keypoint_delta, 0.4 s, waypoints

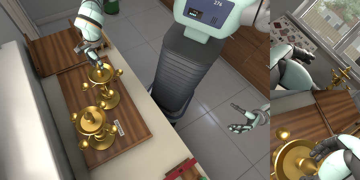R -137 515 400, 34 88 -32, -63 47 62, 39, tips 12 14 104, 20 65 105, 5 65 105. L 395 580 216, -92 -9 37, 37 9 93, 81, tips 13 10 103, 18 -89 104, 3 -89 105. Camera 829, 2 87 49, 100 -2 0

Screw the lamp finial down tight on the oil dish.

R498501498502502509506497498t500505500i500495500m500496500 L500500500
